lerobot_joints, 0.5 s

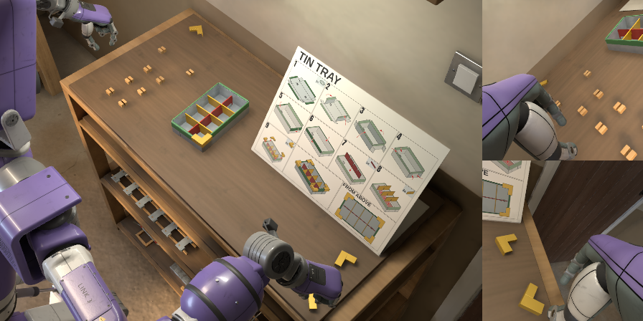R joints 115 104 -80 106 -116 68 -128, 408 -588 93, 0 0 -100, 70 -71 0, 19, tips 15 23 124, 15 71 125, 6 43 74, -10 40 66. L joints 122 78 -73 119 82 -69 26, 497 281 145, 0 -1 -100, -96 30 -1, 15, tips 15 -26 124, 15 -68 126, 7 -44 74, -10 -41 66. Torso joints 329. Base. Camera -17 -835 1184, 40 44 -80, 73 -68 -1
{"right_j1.pos": 115.2, "right_j2.pos": 104.2, "right_j3.pos": -79.7, "right_j4.pos": 105.6, "right_j5.pos": -116.2, "right_j6.pos": 67.6, "right_j7.pos": -127.5, "right_grip.pos": 20, "right_thumb_x.pos": 14.6, "right_thumb_y.pos": 22.7, "right_thumb_z.pos": 124.3, "right_index_x.pos": 14.8, "right_index_y.pos": 70.6, "right_index_z.pos": 125.0, "right_middle_x.pos": 6.4, "right_middle_y.pos": 43.4, "right_middle_z.pos": 74.4, "right_ring_x.pos": -10.1, "right_ring_y.pos": 40.0, "right_ring_z.pos": 65.9, "left_j1.pos": 121.6, "left_j2.pos": 78.2, "left_j3.pos": -73.4, "left_j4.pos": 119.4, "left_j5.pos": 81.8, "left_j6.pos": -69.3, "left_j7.pos": 25.9, "left_grip.pos": 16, "left_thumb_x.pos": 15.3, "left_thumb_y.pos": -25.7, "left_thumb_z.pos": 124.3, "left_index_x.pos": 15.2, "left_index_y.pos": -68.2, "left_index_z.pos": 126.0, "left_middle_x.pos": 6.7, "left_middle_y.pos": -43.6, "left_middle_z.pos": 73.6, "left_ring_x.pos": -9.9, "left_ring_y.pos": -40.6, "left_ring_z.pos": 65.7, "t1.pos": 329.1, "forward.pos": 0.0, "left.pos": 0.0, "turn_left.pos": 0.0}

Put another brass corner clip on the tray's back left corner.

{"right_j1.pos": 114.4, "right_j2.pos": 104.3, "right_j3.pos": -80.8, "right_j4.pos": 105.8, "right_j5.pos": -116.5, "right_j6.pos": 65.6, "right_j7.pos": -127.5, "right_grip.pos": 20, "right_thumb_x.pos": 14.8, "right_thumb_y.pos": 22.5, "right_thumb_z.pos": 124.3, "right_index_x.pos": 14.6, "right_index_y.pos": 70.8, "right_index_z.pos": 125.0, "right_middle_x.pos": 6.4, "right_middle_y.pos": 43.4, "right_middle_z.pos": 74.5, "right_ring_x.pos": -10.1, "right_ring_y.pos": 40.0, "right_ring_z.pos": 65.7, "left_j1.pos": 121.3, "left_j2.pos": 79.4, "left_j3.pos": -73.0, "left_j4.pos": 118.1, "left_j5.pos": 83.7, "left_j6.pos": -68.8, "left_j7.pos": 22.3, "left_grip.pos": 16, "left_thumb_x.pos": 15.4, "left_thumb_y.pos": -25.5, "left_thumb_z.pos": 124.3, "left_index_x.pos": 15.2, "left_index_y.pos": -68.1, "left_index_z.pos": 125.9, "left_middle_x.pos": 6.6, "left_middle_y.pos": -44.0, "left_middle_z.pos": 73.2, "left_ring_x.pos": -9.9, "left_ring_y.pos": -40.6, "left_ring_z.pos": 65.8, "t1.pos": 329.1, "forward.pos": -0.2, "left.pos": -0.1, "turn_left.pos": 0.0}
